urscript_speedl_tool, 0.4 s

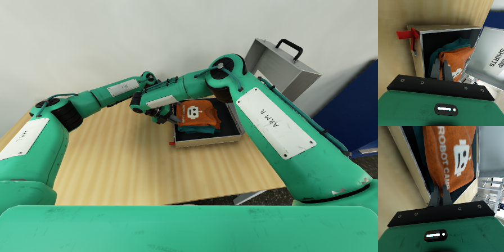R -60 496 443, 71 70 11, 70 -71 1, 8. L -66 494 582, 71 71 -4, 71 -71 2, 8. Base. Head 0 50. Camera 584, 0 77 64, 100 0 0

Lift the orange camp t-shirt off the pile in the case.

speedl(in_tool([0.004, 0.038, -0.033, 0.18, 0.00, 0.02]), a=5) # right
rq_move(240) # right
speedl(in_tool([-0.003, 0.036, -0.033, 0.15, -0.02, 0.00]), a=5) # left
rq_move(240) # left
set_base([0.000, 0.000, 0.000])
set_head([0.00, 0.00])
